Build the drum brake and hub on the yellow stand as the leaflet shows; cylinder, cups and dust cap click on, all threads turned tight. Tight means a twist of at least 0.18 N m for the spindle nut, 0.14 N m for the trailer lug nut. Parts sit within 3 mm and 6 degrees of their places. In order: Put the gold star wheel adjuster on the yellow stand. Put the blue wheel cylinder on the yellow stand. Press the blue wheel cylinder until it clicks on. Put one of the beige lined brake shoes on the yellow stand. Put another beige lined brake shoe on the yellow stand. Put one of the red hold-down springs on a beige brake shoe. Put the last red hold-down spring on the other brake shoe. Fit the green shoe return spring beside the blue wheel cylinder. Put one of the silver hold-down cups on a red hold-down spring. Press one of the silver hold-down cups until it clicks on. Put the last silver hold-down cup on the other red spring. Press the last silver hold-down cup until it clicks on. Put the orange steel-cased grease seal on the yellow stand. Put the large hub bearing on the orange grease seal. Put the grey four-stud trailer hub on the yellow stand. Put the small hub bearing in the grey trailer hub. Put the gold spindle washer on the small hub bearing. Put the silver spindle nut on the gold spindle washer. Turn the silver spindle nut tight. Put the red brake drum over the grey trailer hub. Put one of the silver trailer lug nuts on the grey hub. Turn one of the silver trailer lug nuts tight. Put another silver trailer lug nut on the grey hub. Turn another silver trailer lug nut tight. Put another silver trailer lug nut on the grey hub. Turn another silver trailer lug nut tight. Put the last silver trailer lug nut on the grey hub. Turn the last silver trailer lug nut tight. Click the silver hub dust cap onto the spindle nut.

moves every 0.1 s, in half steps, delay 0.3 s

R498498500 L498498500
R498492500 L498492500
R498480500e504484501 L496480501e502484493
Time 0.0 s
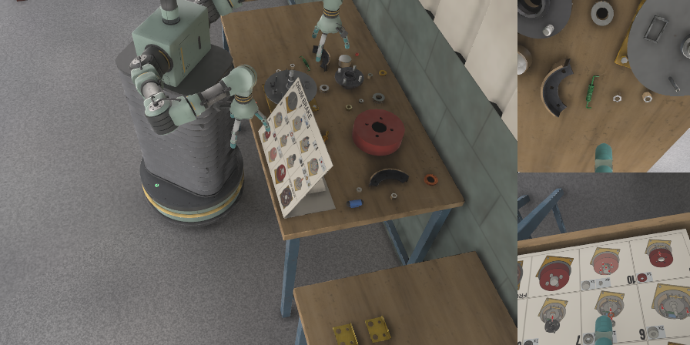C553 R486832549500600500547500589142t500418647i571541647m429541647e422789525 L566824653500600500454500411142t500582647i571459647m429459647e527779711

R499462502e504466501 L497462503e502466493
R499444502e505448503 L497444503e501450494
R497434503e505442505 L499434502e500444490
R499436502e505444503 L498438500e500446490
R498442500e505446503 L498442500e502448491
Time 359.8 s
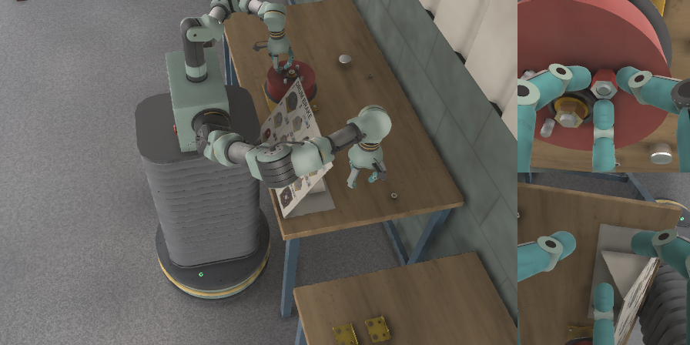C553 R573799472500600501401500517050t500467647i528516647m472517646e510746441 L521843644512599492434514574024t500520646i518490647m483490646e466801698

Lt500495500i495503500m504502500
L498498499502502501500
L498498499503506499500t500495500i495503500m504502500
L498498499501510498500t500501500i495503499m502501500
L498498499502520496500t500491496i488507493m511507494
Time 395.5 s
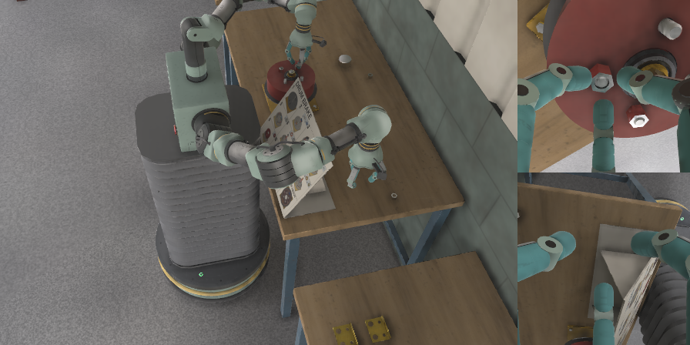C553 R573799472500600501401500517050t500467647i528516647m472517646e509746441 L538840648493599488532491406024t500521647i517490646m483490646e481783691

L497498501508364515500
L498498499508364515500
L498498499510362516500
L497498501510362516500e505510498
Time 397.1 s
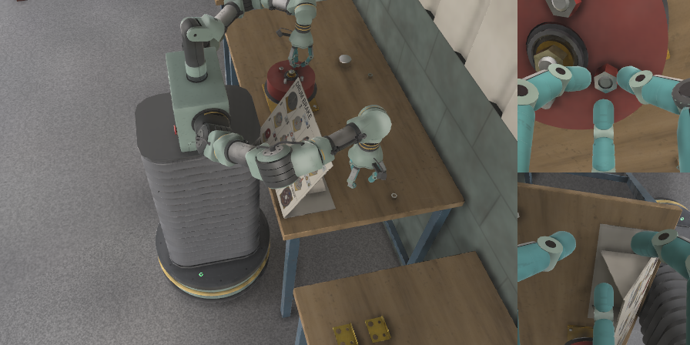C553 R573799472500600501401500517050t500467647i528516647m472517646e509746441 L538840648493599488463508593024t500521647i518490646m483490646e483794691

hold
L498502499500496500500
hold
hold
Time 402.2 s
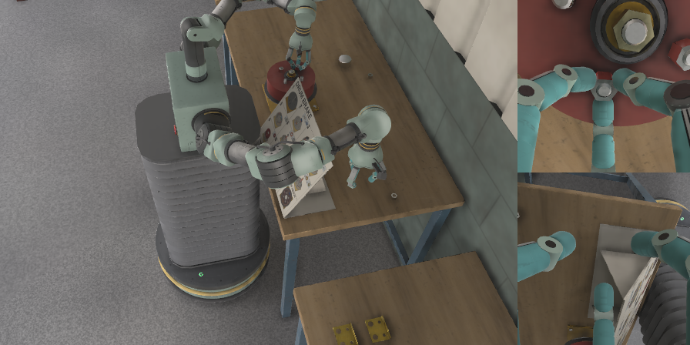C553 R573799472500600501401500517050t500467647i528516647m472517646e509746441 L538843648493599488408489463017t500517647i515493646m487492646e481780691

L497498501509354518500t500502500i501498501m498499501
L497498501509352518500m498499501
L497498501509352518500
L498498499511352519500m498500501
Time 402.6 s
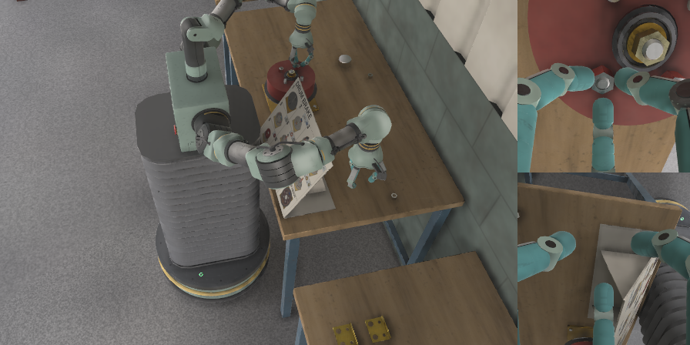C553 R573799472500600501401500517050t500467647i528516647m472517646e509746441 L538840648493599488444487418021t500519646i517492646m485491645e481780691

L498498499512350517500i500499500
L498498499512350517500
L496498500510352516500
L497498501509352518500
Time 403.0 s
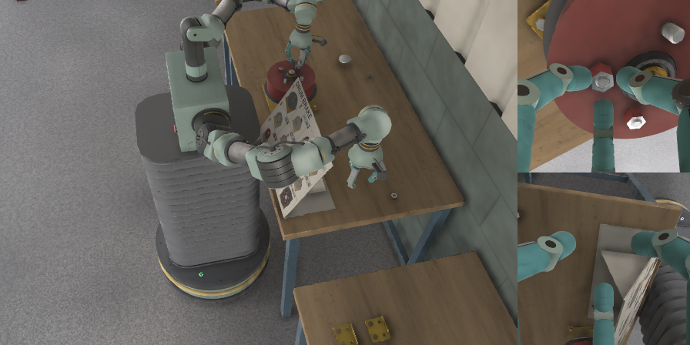C553 R573799472500600501401500517050t500467647i528516647m472517646e509746441 L538840648493599488539492408024t500520646i517491646m483490646e481783691

L497498501509352518500
L498498499511350519500
L498498499511350519500
L498498499512350517500
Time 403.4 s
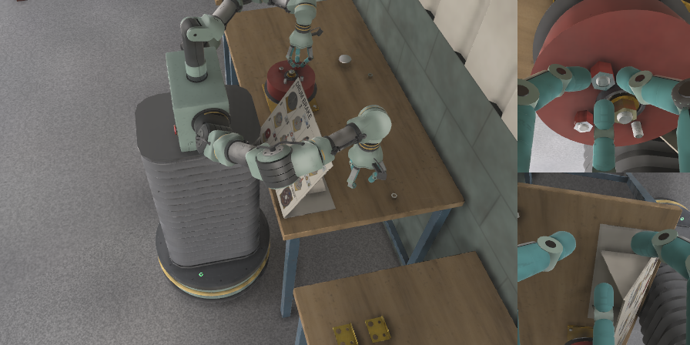C553 R573799472500600501401500517050t500467647i528516647m472517646e509746441 L538840648493599488592502462024t500520646i517490646m482490647e481786692

L497498501510352516500
L497498501510352516500
L497498501509352518500e505514498
L498498499509350518500
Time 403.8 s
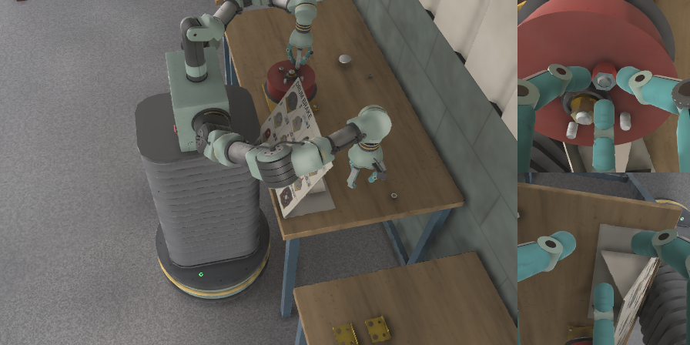C553 R573799472500600501401500517050t500467647i528516647m472517646e509746441 L538840648493599489581512557024t500520646i517490646m482490647e482790692

L498496499509350518500
L498498499511352519500
L498500499509358518500
L498512499509388513500
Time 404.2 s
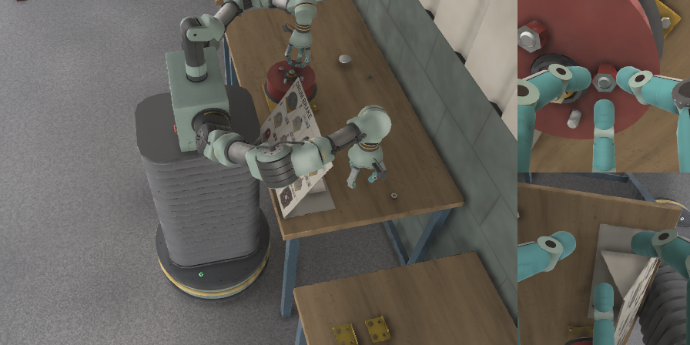C553 R573799472500600501401500517050t500467647i528516647m472517646e509746441 L538840648493599488506512599024t500520646i517490646m482490647e482792692

L498520499505422509500
L496518500503460504500
L497510501
L497502501
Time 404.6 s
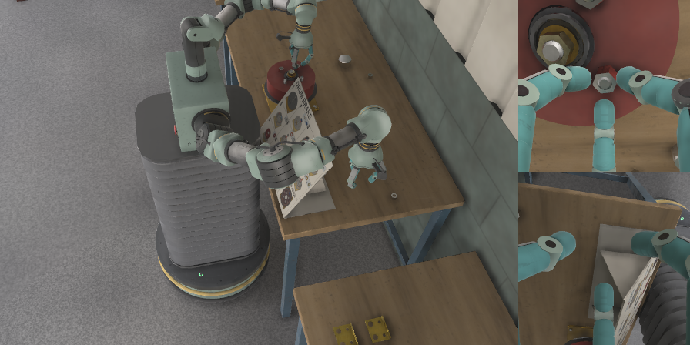C553 R573799472500600501401500517050t500467647i528516647m472517646e509746441 L538841648493599488439505579024t500520646i517490646m482490647e483795691

hold
L498498499500500500500
hold
Lt500495500i496502500m505502500
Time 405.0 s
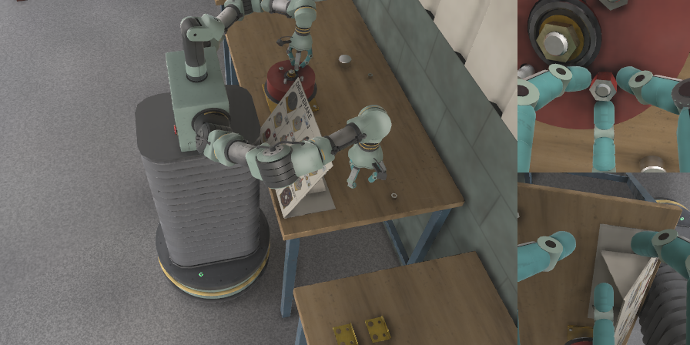C553 R573799472500600501401500517050t500467647i528516647m472517646e509746441 L538844648493599488426503567024t500520646i517490646m482490647e483798691

L497498501500502500500
L497498501500504500500t500495500i496503500m505503500
L497498501500506500500t500499500i498501500m505503500
L498498499499514497500t500495497i493504496m507504496
L498498499497526496500t500485492i481511488m519511487
L496498500496554494500t500481490i477514484m523513483
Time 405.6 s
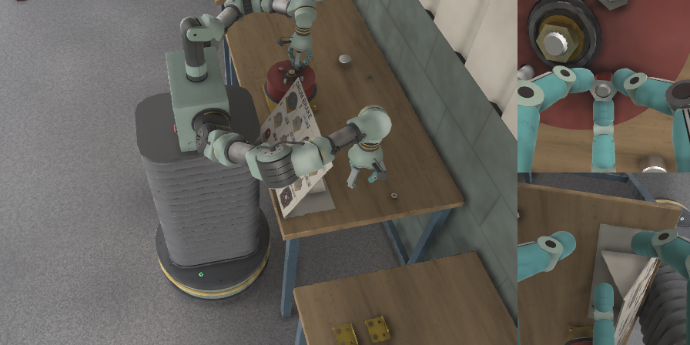C553 R573799472500600501401500517050t500467647i528516647m472517646e509746441 L538844648493599488426503568017t500516647i515491647m486492647e483797691

L496496500494592488500
L496496500492622485500
L498496499490638484500t500483490i478515484m523513483
L498496499490642484500t500481490i476516483m525514482
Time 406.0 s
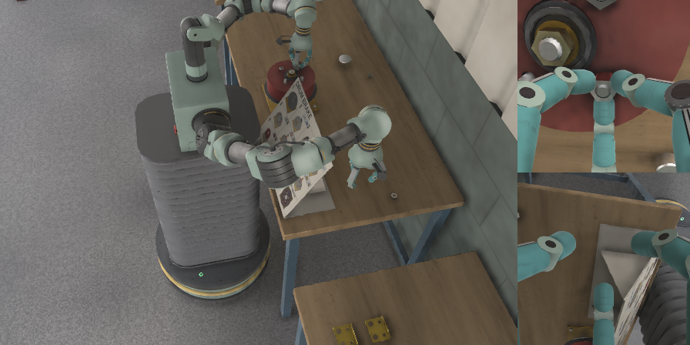C553 R573799472500600501401500517050t500467647i528516647m472517646e509746441 L538844648493599488442506581013t500514646i513492646m488493646e482796691

L497496501490642484500t500480488i475517481m527515480
L497496501491642482500i474517480m528515479
L497496501489644481500t500479488i474518480m529515478
L496496498489644481500t500479487i473519478m531516475
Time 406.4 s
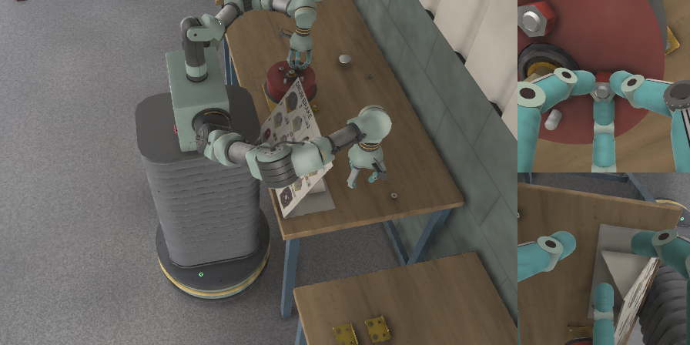C553 R573799472500600501401500517050t500467647i528516647m472517646e509746441 L538844648493599489508512599013t500514645i512491646m487493646e482794692

L496496500488644483500t500478487i473520478
L496496500490644484500m532516474
L497494501490644484500t500477486
L497494501488644483500
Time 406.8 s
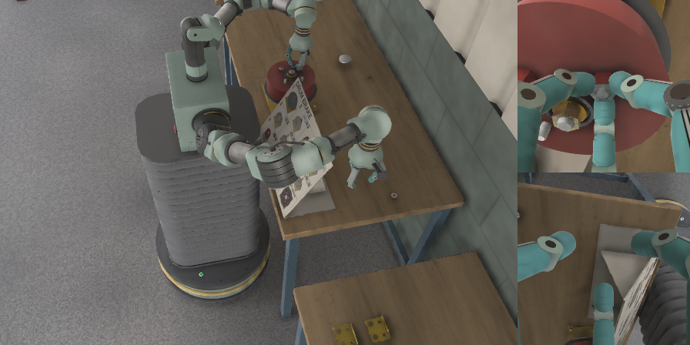C553 R573799472500600501401500517050t500467647i528516647m472517646e509746441 L538844648493599489587511549012t500513645i511491645m487493647e482790692

L497496501488644483500
L497496501488644483500i475520479m533515474
L497496501489642481500
L497496501489642481500
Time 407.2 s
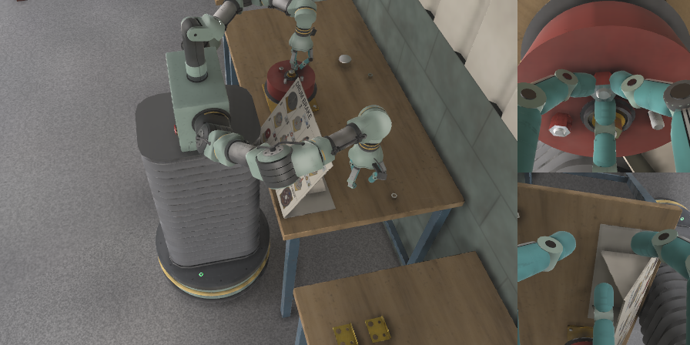C553 R573799472500600501401500517050t500467647i528516647m472517646e509746441 L538844648493599489597505476012t500514645i511491645m487494647e482788692

L496496500488644483500i476520480
L497496501490644484500
L497496501490644484500
L496496500490644484500
